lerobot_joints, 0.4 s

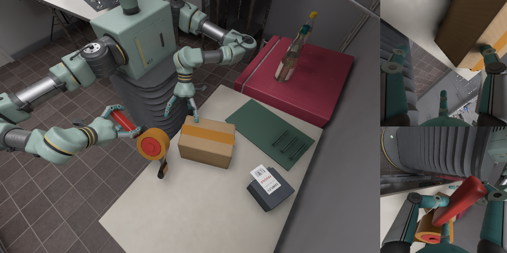R joints 87 100 -84 125 -72 102 102, 224 -322 239, -21 72 -67, 41 68 61, 66, tips 0 4 129, 48 35 145, -48 35 147. L joints 76 10 -87 136 -156 104 81, 312 -90 126, 20 -42 -89, 96 -12 27, 142, tips 0 83 146, 71 -41 147, -71 -41 146. Torso joints 406. Base. Camera 661 -438 754, -37 41 -83, 79 61 -6
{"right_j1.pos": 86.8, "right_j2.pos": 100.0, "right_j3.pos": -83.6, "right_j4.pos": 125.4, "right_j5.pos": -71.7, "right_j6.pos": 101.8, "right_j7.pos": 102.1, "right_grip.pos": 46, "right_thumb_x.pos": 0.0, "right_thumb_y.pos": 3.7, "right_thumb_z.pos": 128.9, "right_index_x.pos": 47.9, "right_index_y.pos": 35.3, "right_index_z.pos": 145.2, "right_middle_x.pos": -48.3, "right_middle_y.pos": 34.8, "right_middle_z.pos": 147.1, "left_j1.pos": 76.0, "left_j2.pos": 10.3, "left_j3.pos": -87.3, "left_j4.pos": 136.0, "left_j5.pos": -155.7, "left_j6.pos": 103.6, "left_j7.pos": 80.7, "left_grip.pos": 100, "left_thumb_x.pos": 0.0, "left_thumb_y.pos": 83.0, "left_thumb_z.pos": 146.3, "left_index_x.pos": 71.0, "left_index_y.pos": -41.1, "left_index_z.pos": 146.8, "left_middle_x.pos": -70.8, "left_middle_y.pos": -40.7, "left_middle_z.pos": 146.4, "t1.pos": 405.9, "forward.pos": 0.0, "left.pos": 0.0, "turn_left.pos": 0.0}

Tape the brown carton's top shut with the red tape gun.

{"right_j1.pos": 83.0, "right_j2.pos": 94.3, "right_j3.pos": -79.9, "right_j4.pos": 113.8, "right_j5.pos": -93.6, "right_j6.pos": 109.3, "right_j7.pos": 85.8, "right_grip.pos": 49, "right_thumb_x.pos": 0.0, "right_thumb_y.pos": 18.1, "right_thumb_z.pos": 113.4, "right_index_x.pos": 49.3, "right_index_y.pos": 21.2, "right_index_z.pos": 149.3, "right_middle_x.pos": -50.5, "right_middle_y.pos": 21.7, "right_middle_z.pos": 145.4, "left_j1.pos": 74.7, "left_j2.pos": 10.6, "left_j3.pos": -86.7, "left_j4.pos": 134.1, "left_j5.pos": -152.4, "left_j6.pos": 102.6, "left_j7.pos": 79.4, "left_grip.pos": 94, "left_thumb_x.pos": 0.0, "left_thumb_y.pos": 63.4, "left_thumb_z.pos": 152.2, "left_index_x.pos": 70.8, "left_index_y.pos": -41.1, "left_index_z.pos": 146.8, "left_middle_x.pos": -71.1, "left_middle_y.pos": -40.8, "left_middle_z.pos": 146.3, "t1.pos": 405.6, "forward.pos": -0.1, "left.pos": 0.0, "turn_left.pos": 0.0}
